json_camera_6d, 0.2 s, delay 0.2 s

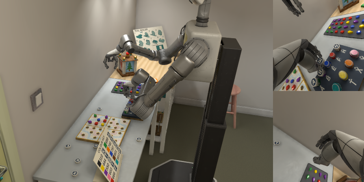R -189 -179 1886, -5 88 47, -98 -13 14, 39, tips 14 23 134, 25 78 135, 7 78 136, -11 44 71. L -49 37 1796, -4 88 48, 76 34 -56, 22, tips 15 -31 134, 26 -70 136, 6 -69 135, -11 -47 60. Base. Camera 990, 4 -88 -47
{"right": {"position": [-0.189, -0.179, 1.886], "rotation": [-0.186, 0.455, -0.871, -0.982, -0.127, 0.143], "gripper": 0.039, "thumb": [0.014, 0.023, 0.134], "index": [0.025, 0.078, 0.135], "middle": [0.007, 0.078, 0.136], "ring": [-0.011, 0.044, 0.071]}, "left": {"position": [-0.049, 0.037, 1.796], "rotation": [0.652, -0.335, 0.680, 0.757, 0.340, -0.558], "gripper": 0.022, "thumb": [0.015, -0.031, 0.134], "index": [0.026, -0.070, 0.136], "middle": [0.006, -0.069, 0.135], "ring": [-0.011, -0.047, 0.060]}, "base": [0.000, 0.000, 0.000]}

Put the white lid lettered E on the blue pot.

{"right": {"position": [-0.189, -0.179, 1.886], "rotation": [-0.186, 0.455, -0.871, -0.982, -0.126, 0.143], "gripper": 0.039, "thumb": [0.014, 0.023, 0.134], "index": [0.025, 0.078, 0.135], "middle": [0.007, 0.079, 0.136], "ring": [-0.011, 0.044, 0.071]}, "left": {"position": [-0.049, 0.042, 1.800], "rotation": [0.653, -0.335, 0.680, 0.756, 0.341, -0.558], "gripper": 0.007, "thumb": [0.017, -0.049, 0.129], "index": [0.024, -0.059, 0.133], "middle": [0.006, -0.062, 0.133], "ring": [-0.011, -0.046, 0.060]}, "base": [0.000, 0.000, 0.000]}
